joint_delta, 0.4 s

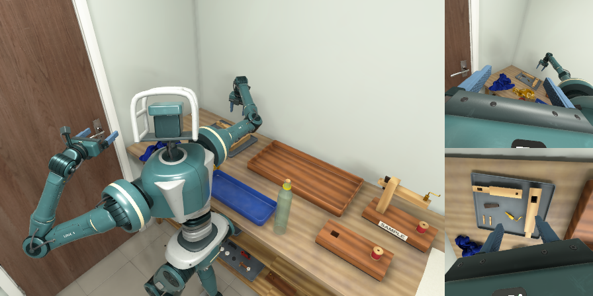R joints -20 80 48 61 -110 101 37, 287 -741 1037, 13 -5 -99, -96 -25 -11, 66. L joints 55 45 2 143 -83 67 25, 303 103 1326, 41 -91 -7, -91 -41 6, 110. Torso joints 418. Base. Camera -627 519 1944, 51 -61 -61, -78 -63 -1

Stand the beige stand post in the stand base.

R521491307411611417565500 B500500500
